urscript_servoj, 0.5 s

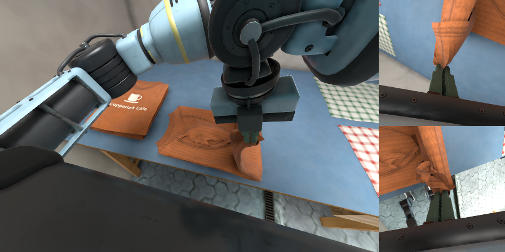R joints 150 14 -97 112 -61 102 94, 367 -74 1019, 0 -37 -93, 0 -93 37, 2. L joints 120 6 -70 76 69 -81 -108, 622 -76 1020, 40 -34 -85, 0 93 -38, 3. Torso joints 361. Base. Head 14 54. Camera 200 18 1251, 56 14 -81, 25 -97 0
servoj([2.6174, 0.2416, -1.6969, 1.9512, -1.0700, 1.7770, 1.6376]) # right
rq_move(250) # right
servoj([2.0873, 0.0968, -1.2170, 1.3217, 1.2072, -1.4124, -1.8782]) # left
rq_move(248) # left
set_torso([0.361])
set_base([0.000, 0.000, 0.0000])
set_head([0.2502, 0.9506])

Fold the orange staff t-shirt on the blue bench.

servoj([2.6321, 0.3452, -1.7192, 2.0322, -1.0804, 1.7766, 1.6087]) # right
rq_move(255) # right
servoj([2.0982, -0.0026, -1.2276, 1.2213, 1.1876, -1.3950, -1.8749]) # left
rq_move(245) # left
set_torso([0.362])
set_base([0.001, 0.034, 0.0000])
set_head([0.2495, 0.9481])
